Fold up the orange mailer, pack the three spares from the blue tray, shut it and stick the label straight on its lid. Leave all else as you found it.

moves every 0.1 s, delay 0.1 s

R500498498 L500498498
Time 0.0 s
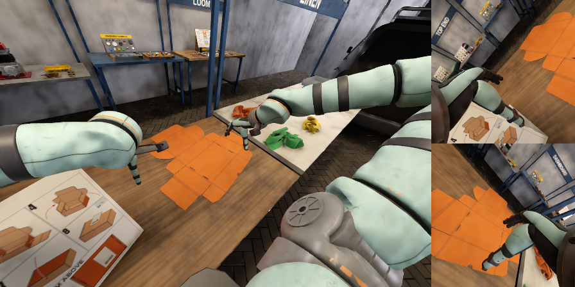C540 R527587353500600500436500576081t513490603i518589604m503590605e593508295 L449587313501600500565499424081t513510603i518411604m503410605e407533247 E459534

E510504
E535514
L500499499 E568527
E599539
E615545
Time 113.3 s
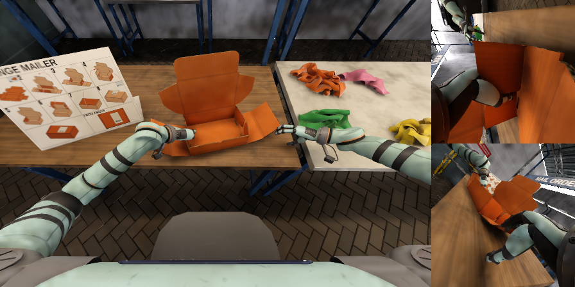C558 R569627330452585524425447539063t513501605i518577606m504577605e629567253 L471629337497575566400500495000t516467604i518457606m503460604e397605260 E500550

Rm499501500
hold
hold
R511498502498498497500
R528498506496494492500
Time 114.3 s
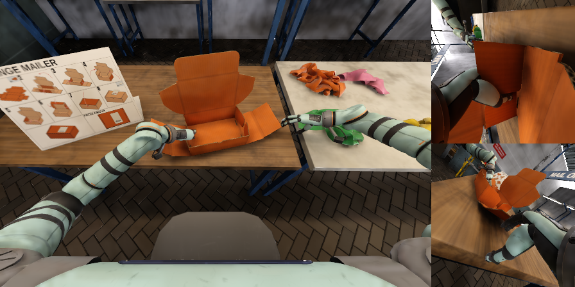C558 R579627345460591512414458529064t513501605i518577606m503578605e622566267 L471629337497575566400500495000t515467604i518457606m503459604e397605260 E500550

R463500514501497503500
R462500502501498503500
R470499498501498502500
R475498499501497501500m501500500 Lt504466479m502510493
R477498500501497500500
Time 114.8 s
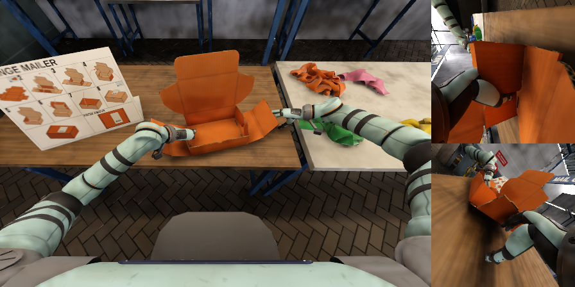C558 R563628350456589511414455522064t513501605i518577606m503578605e614571277 L471629337497575566400500495000t515467604i518457606m503459604e397605260 E500550

R482497499501498503500
R487496498502499509500
R491495498503499513500
R492495497504500515500
R492495497504500515500
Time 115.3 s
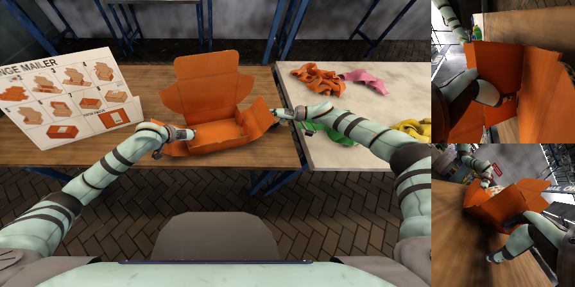C558 R555627350446583512419445518064t513501605i517577606m504577605e611575278 L471629337497575566400500495000t515467604i518457606m503459604e397605260 E500550

R492495498503500514500
R485491496503500514500i500501499
R474486493503500514500 Lt503467480i496528483
R467484491502500511500i501502499
R463485490501500506500
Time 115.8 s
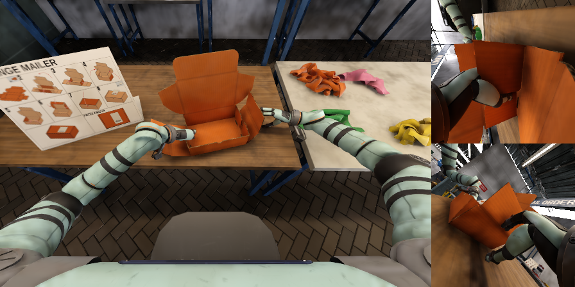C558 R545621348424563517438423514063t513501605i517576605m504578605e609583276 L471629337497575566400500495000t515467604i518457606m503459604e397605260 E500550

R461489492501498502500
R459492496501495501500i501502500
R465495499500493496500t500496500i500506500m500504500
R477496499498493489500i500506500
R486496499498492485500i500505500
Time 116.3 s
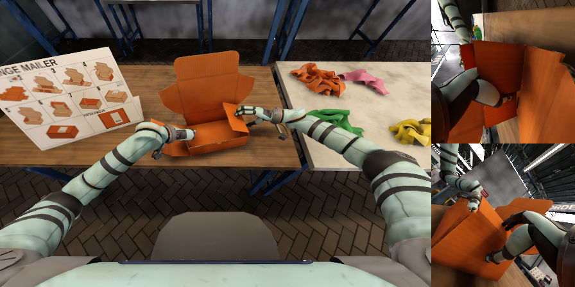C558 R526617346424564511437423509069t513499605i518581605m504580605e604585279 L471629337497575566400500495000t515467604i518457606m503459604e397605260 E500550

R489496499499492484500t500501500i500500501
R490499499499492484500t500504500i500495501m500498500 Lt502467480m502511492
R493503500499491484500t500511501i500490501m500496500
R496506500500490485500t500508501i500493501
R497507500501491486500t500508501
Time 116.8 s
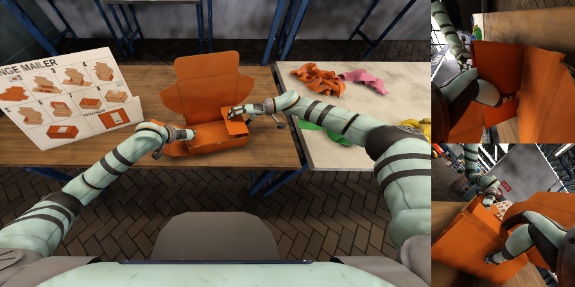C558 R522618346444583499417444499067t513500605i518579606m504580605e600573289 L471629337497575566400500495000t515467604i518457606m503459604e397605260 E500550

R497508500501492488500m500498500 Lm501510493
R498507500501493489500i500496500
R499506500501493490500t499505500
R499506500502494490500m500499500
R499507500502494489500t499504500i500497500m500498500
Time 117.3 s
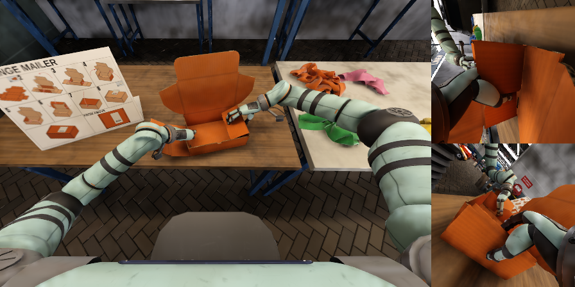C558 R522623346463593494408463486059t513505605i517575606m504578605e594567295 L471629337497575566400500495000t515467604i518457606m503459604e397605260 E500550

R500506499502494488500t500504500i500497500m500497500
R500506500503495486500i500496500
R500506499504496485500t501504500i500496500m500497500
R500506499504498484500i500496500m500497500 Lt501467481i496529483
R500506500504499484500t500504500i500496500m500497500
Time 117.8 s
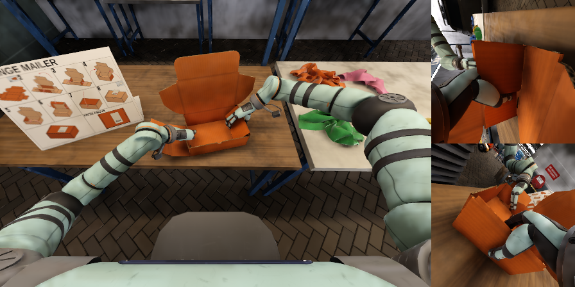C558 R523627346488599497404488476051t513509605i517572606m504574605e588561300 L471629337497575566400500495000t515467604i518457606m503459604e397605260 E500550

R501505499504500483500t500504499i500495500m500497500
R501505499505500482500t500504499m500497500
R501505500504500486500t500504499i500495499m500496500
R501505499502500491500t500504500
R501505499
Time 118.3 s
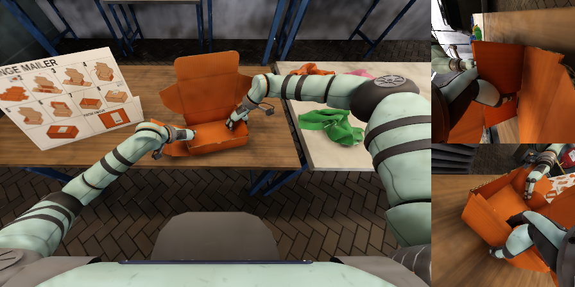C558 R525630347516599504404516476042t513514604i517567605m504569605e582553303 L471629337497575566400500495000t514467604i518458606m504459603e397605260 E500550

hold
hold
Lt501466479
Ri500497500
R499503499
hold
hold
R500503499
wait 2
R501502499499500504500
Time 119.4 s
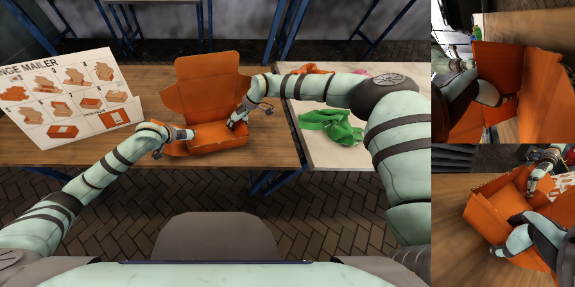C558 R525630347518598504405518476040t513515604i517567605m504568605e581552304 L471629338497575566400500495000t514467604i518458606m503459604e397605260 E500550

R502501500498500508500
R503500500498500509500t500501500
R504499500498500510500t500504500i500493500m500496500
R503498500497500510500i500494500 Lt500466480
R503498500497500509500t500504500i500494500m500496500
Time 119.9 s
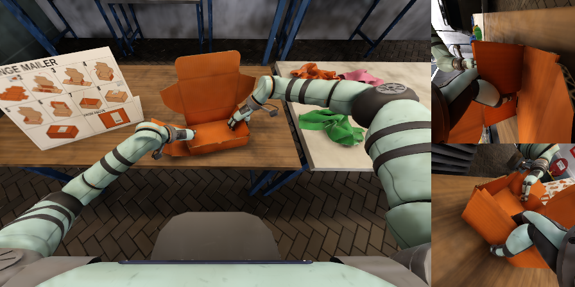C558 R526630347503600501403503475036t513518604i518565605m504566605e585556302 L471629337497575566400500495000t514467604i518458605m503459604e397605260 E500550

R503498500498500509500t500504499i500494499m500496499
R503497500498500510500t500504499i500493499m500496499
R503497500498500510500t500505499i500492499m500496500
R503498499498500509500t500506499m500496500
R503498500498500509500t500507499i500492499
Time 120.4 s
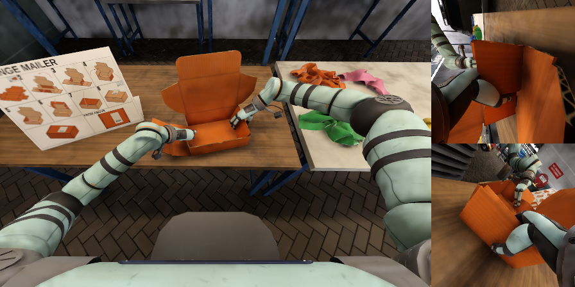C558 R526630347486599496404485475028t513521604i518562605m504562605e588562300 L471629337497575566400500495000t513467604i518458605m503459604e397605260 E500550

R503498500498501509500t500508498i500491498m500495499
R503498500498501507500t500509498i499491498
R502499499499500505500t500510497i499490498m500495499
R501499499499499505500t500510497i499490498m500495499
R501499499499500505500t500511497i500489498m500495499
